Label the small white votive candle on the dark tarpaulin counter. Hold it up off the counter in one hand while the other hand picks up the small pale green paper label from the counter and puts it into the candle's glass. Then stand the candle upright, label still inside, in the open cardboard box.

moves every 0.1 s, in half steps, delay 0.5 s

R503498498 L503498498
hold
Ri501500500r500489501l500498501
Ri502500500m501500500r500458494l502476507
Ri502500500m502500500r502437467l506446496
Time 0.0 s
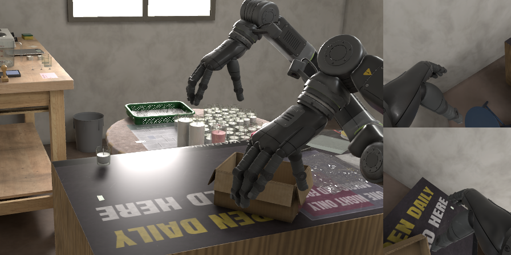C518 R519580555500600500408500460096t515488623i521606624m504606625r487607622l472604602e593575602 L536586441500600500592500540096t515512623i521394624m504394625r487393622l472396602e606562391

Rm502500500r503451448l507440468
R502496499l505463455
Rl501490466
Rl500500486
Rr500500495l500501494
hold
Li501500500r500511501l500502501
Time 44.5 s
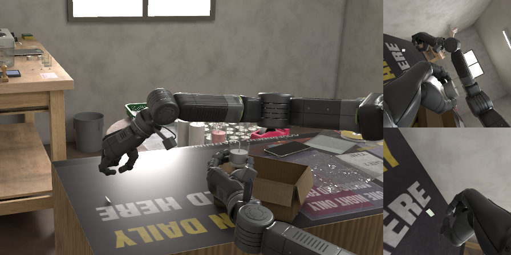C518 R458634565485592536412504452000t517535606i519556608m507544571r490541562l479540557e560593585 L530607526540480589591500459036t516480624i524428626m506429625r490457556l478458551e599627432

hold
R500500500501500502500t500499499i500499499
R492508503506502506500t501495500i500502499
R483522506511504510500t500492501i499508499
R469536510517508515500t501492501i499511500
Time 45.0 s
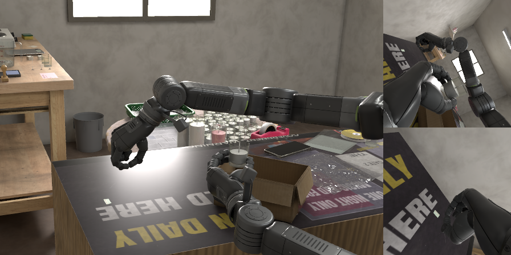C518 R464629562490595528415507448000t517539606i519552608m507543574r490540566l478539560e561592587 L530607526540479589591500459036t516480624i524428626m506429625r490457556l478458551e599627432

R459546514519510519500t500494501
R457550515521510522500t500497499
R462544515520508520500
R467538511518508517500
R475528509514506515500
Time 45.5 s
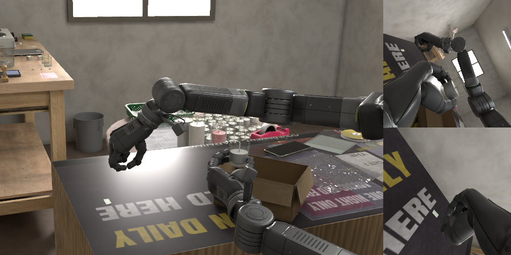C518 R462631563488594531414506449000t518536607i519555608m507544574r490540566l478539560e561592586 L530607526540480589591500459036t516480624i524428626m506429625r490457556l478458551e599627432

R484518505509504511500
R492508503
R498500501502500503500
hold
hold
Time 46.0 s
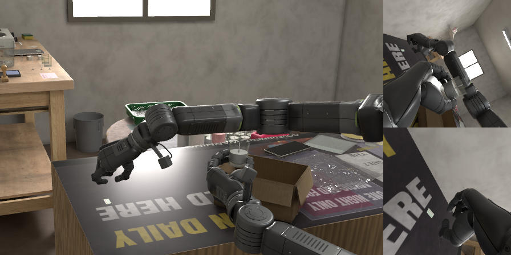C518 R452642567477585547410500456008t518531606i518564608m507544574r490540566l478539560e558598581 L530607526540480589591500459036t516480624i524428626m506429625r490457556l478458551e599627432

hold
R503508501500504500500
R503520501
R503532501500506500500
R502532499
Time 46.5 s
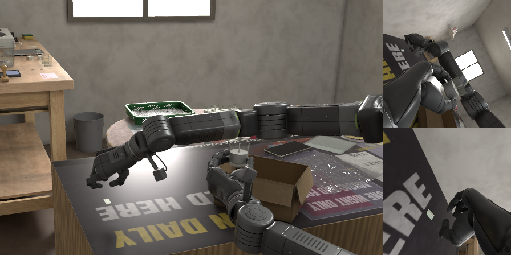C518 R449645568474582551409498458008t518531606i518564608m507544574r490540566l478539560e557599579 L530607526540480589591500459036t516480624i524428626m506429625r490457556l478458551e599627432

R502526499
R502518499
R504512500
R503508498
hold
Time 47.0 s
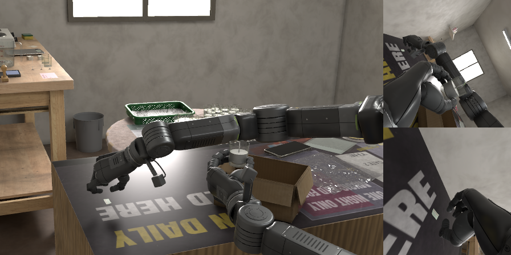C518 R449650569476582552408498461008t518531606i518564608m507544574r490540566l478539560e557601578 L530607526540480589591500459036t516480624i524428626m506429625r490457556l478458551e599627432

R502498499500502500500
hold
Lt503485497i499509498
hold
R503496498
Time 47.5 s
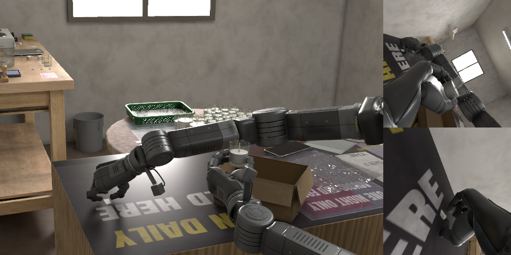C518 R449655569476582552408498461008t518531606i518564608m507544574r490540566l478539560e557603577 L530607526540480589591500459036t516480624i524428626m506429625r490457556l478458551e599627432

R503498498
R504500500
R504502500
hold
R502502499
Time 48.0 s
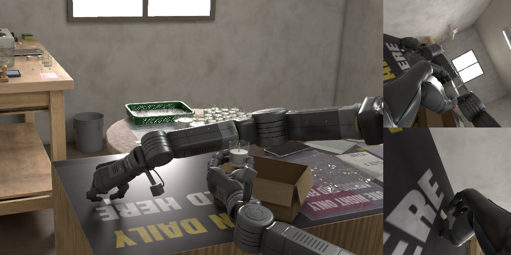C518 R449655569476582552408498462008t518531606i518564608m507544574r490540566l478539560e556603577 L530607526540480589591500459036t517480624i524428626m506429625r490457556l478458551e599627432

hold
Lt500485497i499508498
L502498499
Ri499500500
hold
Rt501502501i500498501
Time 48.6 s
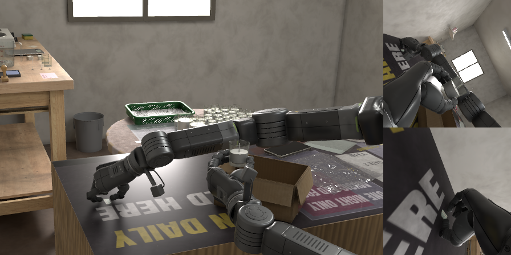C518 R449655569476582552408498462008t517531606i518564608m507544574r490540566l478539560e556603576 L530607526540480589591500459036t517480624i524428626m506429625r490457556l478458551e599627432

R504500500t501504501i501495501
hold
Rt500503500i500495500
Rt500502500i500495500
Rt500502500i500495500
Rt500498499i500499499m500500499
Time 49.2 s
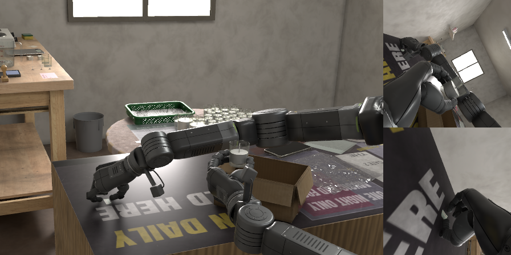C518 R449655569476582552408498462007t517531606i518563608m507544574r490540566l478539560e556604576 L530607526540479589591500459036t516480624i524428625m506429625r490457556l478458551e599627432

R503500501t500499499m500500498r500500498l501500499
Rt501501499i501498499m500500497l501500498
R504500500r500500497
Rm500500498l500500498
hold
